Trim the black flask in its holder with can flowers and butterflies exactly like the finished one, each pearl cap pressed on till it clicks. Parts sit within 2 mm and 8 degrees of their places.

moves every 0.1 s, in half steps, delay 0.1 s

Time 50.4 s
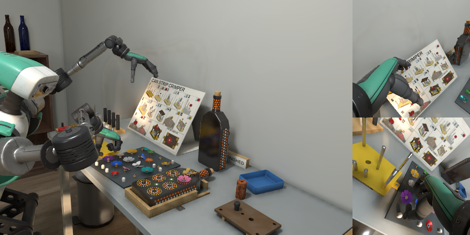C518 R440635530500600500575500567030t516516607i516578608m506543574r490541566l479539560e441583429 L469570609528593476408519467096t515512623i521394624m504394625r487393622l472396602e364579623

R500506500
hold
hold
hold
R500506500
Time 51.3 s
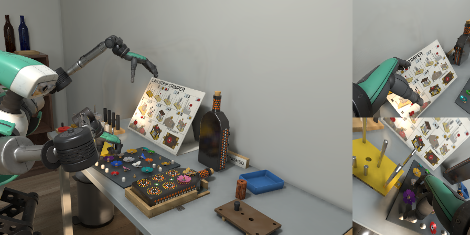C518 R441639530500600500574500567030t516516607i516578608m506543574r490541566l479539560e441584430 L469570609528593476408519467096t515512623i521394624m504394625r487393622l472396602e364578623

R500506500
hold
hold
Rt500505500i500495500
hold
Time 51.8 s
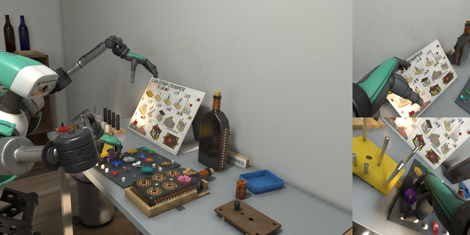C518 R440640530500600500574500567030t516516607i516578608m506543574r490541566l479539560e441585430 L469570609528593476408519467096t515512623i521394624m504394625r487393622l472396602e364578623

Ri501495500
Rt501503500i501495500
Ri501495500
Rt500498499i500499499
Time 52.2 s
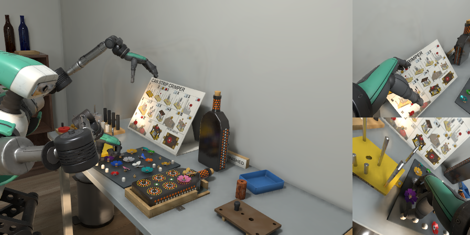C518 R440640530500600500574500567021t517521607i517571608m506543574r490541566l479539560e441585430 L469570609528593476408519467096t515512623i521394624m504394625r487393622l472396602e364578623

Rt499499499m500500498r500500499l500500499
Rt499500499i500499499r500500498l500500498
Rt500501500m500500497r500500497
Rl500500498
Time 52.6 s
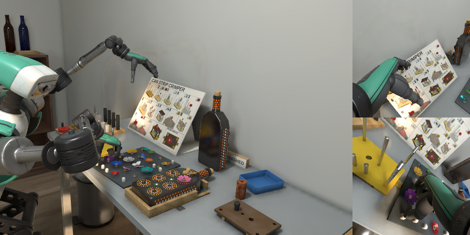C518 R441640530500600500574500567022t516520606i517570607m506543572r490541564l478539558e441585430 L469570609528593476408519467096t515512623i521394624m504394625r487393622l472396602e364578623

Rt500501500
Ri500498500
hold
R500496500
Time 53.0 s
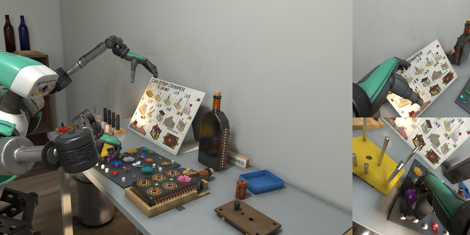C518 R440640530500600500574500567021t516521606i517570607m506543571r490540563l478539557e441585430 L469570609528593476408519467096t515512623i521394624m504394625r487393622l472396602e364578623

R500490500
R499478498
R501466497500498500500
R509458486500490500500
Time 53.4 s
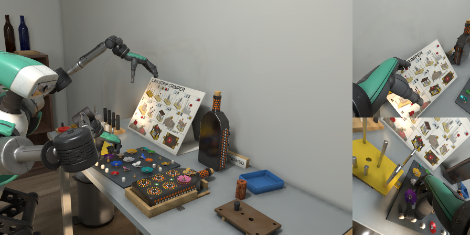C518 R440637530500600500574500567021t516521607i517570607m506543571r490540563l478539557e441584429 L469570609528593476408519467096t515512623i521394624m504394625r487393622l472396602e364578623

R522456468500476500500
R536458447500468500500
R547464430498466501500
R553472420498468501500
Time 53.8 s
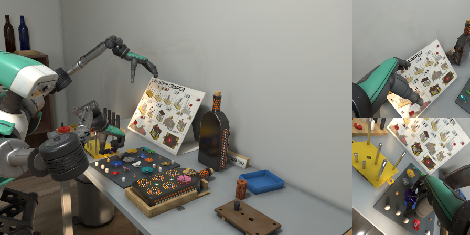C518 R446628522500600500561500579021t516521607i517570607m506543571r490540563l478539557e437585419 L469570609528593476408519467096t515512623i521394624m504394625r487393622l472396602e364578623

R556480417500472500500e453526423
R556484417500474500500e454518438
R556486418498476501500
R556486418500476500500
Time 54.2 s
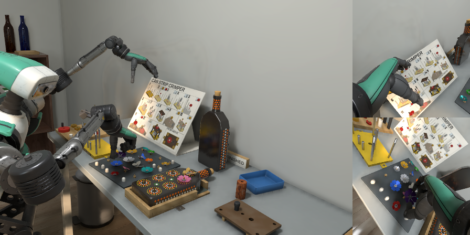C518 R458624505500600500544500590021t516521607i517570607m506543571r490540563l478539557e427590403 L469570609527593476408519467096t515512623i521394624m504394625r487393622l472396602e364579623

R556494417500476500500
R556494417497476499500
R556496417497476499500
R556496417499476498500
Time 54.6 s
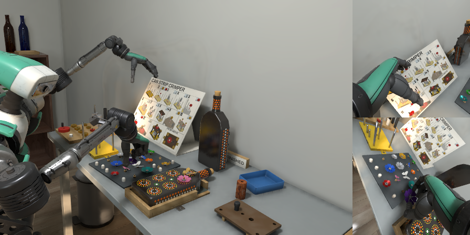C518 R470622487500600500528500596021t516521607i517570607m506543571r490540563l478539557e421594396 L469570609528593476408519467096t515512623i521394624m504394625r487393622l472396602e364578623

R556498417500474500500
R556500418498472501500
R557502420498470501500e512496510
R551504426499468498500
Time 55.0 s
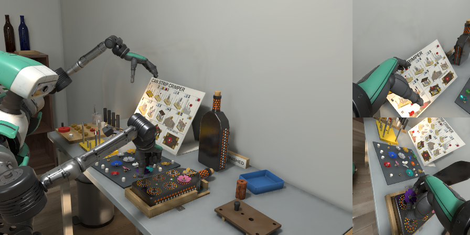C518 R482622470499600500509500600021t516521607i517570607m506543571r490540563l478539557e420596395 L469570609528593476408519467096t515512623i521394624m504394625r487393622l472396602e364578623

R543506436499468498500
R529510456499472498500
R517512476500484500500
R506510490498494501500
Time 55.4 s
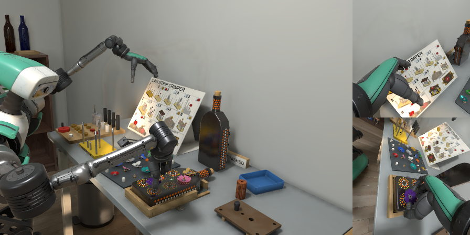C518 R490624458500600501488499599021t516521607i517570607m506543571r490540563l478539557e424596398 L469570609528593476408519467096t515512623i521394624m504394625r487393622l472396602e364579623

R501506497
R500502500
R500500500499500498500
hold
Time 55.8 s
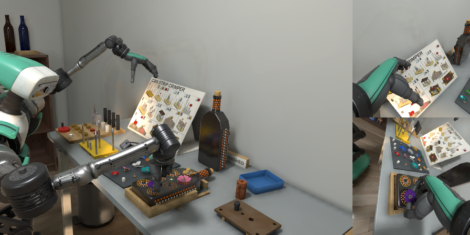C518 R491625457500600500487500599021t516521607i517570607m506543571r490540563l478539557e424596399 L469570609528593476408519467096t515512623i521394624m504394625r487393622l472396602e364579623

hold
R499502503500504500500
R498502505500506500500
R499504503
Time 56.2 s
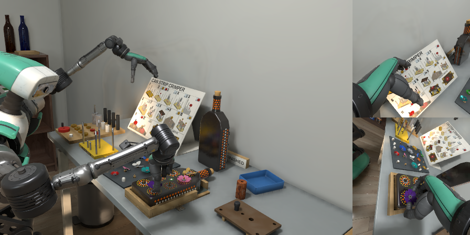C518 R491626457500600500489500599021t516521607i517570607m506543571r490540563l478539557e424596399 L469570609528593476408519467096t515512623i521394624m504394625r487393622l472396602e364579623

R500502500500502500500
R500504500
R498506501
hold
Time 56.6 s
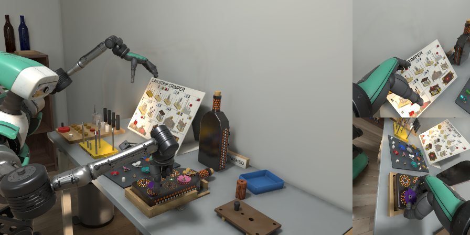C518 R491626458500600500490500600021t516521607i517570607m506543571r490540563l478539557e424596399 L469570609528593476408519467096t515512623i521394624m504394625r487393622l472396602e364579623

hold
hold
R500504500
R500510500
R499510498
